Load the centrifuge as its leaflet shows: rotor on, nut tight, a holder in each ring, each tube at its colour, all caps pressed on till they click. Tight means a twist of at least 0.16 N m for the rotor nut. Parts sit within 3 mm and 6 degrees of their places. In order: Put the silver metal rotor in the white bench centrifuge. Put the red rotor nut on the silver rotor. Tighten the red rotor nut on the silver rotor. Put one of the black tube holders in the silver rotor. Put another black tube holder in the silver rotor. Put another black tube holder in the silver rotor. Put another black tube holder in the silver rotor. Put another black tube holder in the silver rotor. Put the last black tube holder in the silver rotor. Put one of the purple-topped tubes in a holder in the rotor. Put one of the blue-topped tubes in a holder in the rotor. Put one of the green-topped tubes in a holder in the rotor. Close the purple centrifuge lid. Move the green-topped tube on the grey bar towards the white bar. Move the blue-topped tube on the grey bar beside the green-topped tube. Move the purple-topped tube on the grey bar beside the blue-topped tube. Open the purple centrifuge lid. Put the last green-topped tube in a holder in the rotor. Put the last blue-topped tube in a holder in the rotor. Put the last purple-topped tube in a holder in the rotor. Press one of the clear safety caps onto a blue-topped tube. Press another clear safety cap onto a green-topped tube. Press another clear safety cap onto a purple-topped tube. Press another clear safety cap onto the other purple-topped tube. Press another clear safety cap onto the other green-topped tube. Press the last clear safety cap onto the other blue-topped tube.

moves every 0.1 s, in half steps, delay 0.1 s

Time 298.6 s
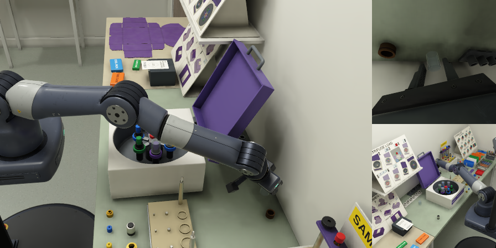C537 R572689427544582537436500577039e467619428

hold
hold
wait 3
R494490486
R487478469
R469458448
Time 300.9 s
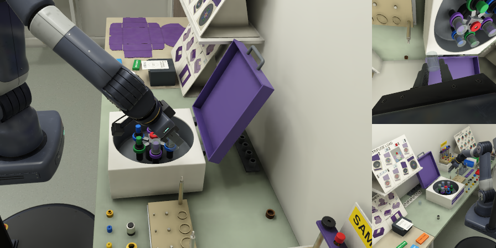C537 R498640422549582531447500585027e406546438

R418498575501512501500
R440526581500512500500
R458552570500510500500
R473566551500506500500
R487558526
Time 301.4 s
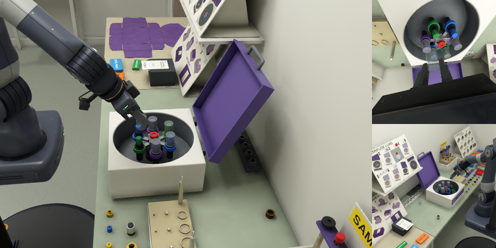C537 R478642441552582524457501590027e385542450

R495538509
R499518501
hold
hold
hold
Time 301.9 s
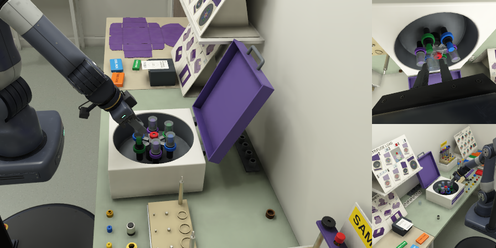C537 R476652445552582524458500591027e390542449

hold
hold
R501500499
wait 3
R501502499
R501508499
R501510496
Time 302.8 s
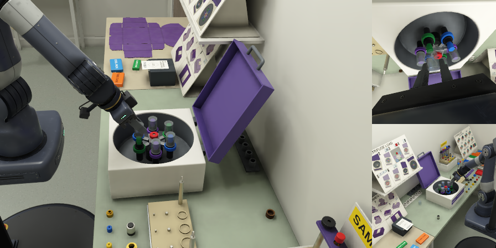C537 R477652445552582524458500591027e390542449

R500510497
R500510500
R500510500
R500510500
R499510499
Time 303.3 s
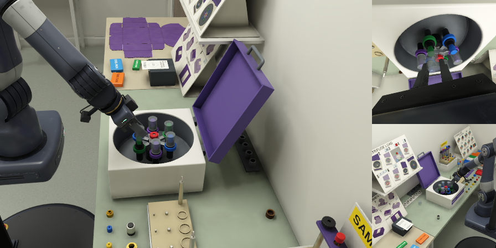C537 R477655445552582524458500591027e393543448

R499510499
R500510500
R500510500
R500510500
R500510500
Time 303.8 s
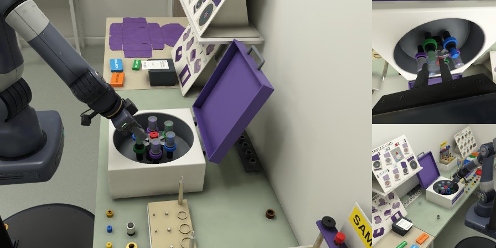C537 R477658445552582524458500591027e396543447

R500510500
R499510499
R499512499
R499516499
R499522499
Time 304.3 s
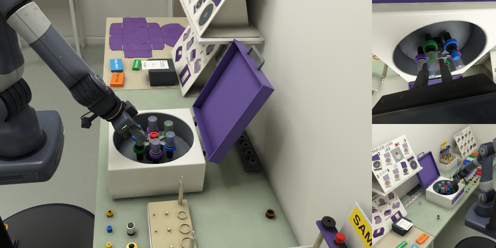C537 R477659445553582524458500591027e398543446

R500500500499500501500
hold
hold
hold
hold
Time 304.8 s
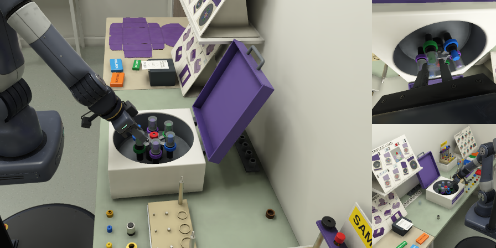C537 R477659445552582524458500591027e398544446

hold
hold
R499492499
R499484499
hold
R500500500
